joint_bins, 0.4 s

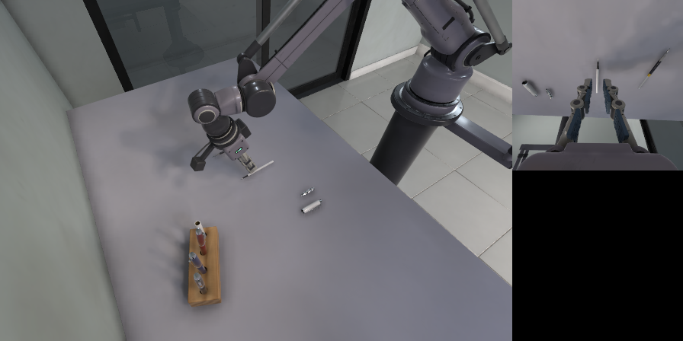R joints 12 55 133 -6 111 -18, 466 -128 54, -37 -3 -93, 7 -100 0, 20. Camera 675 265 585, -32 -53 -78, -85 52 -1

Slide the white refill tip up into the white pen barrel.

128 141 139 128 129 128 47
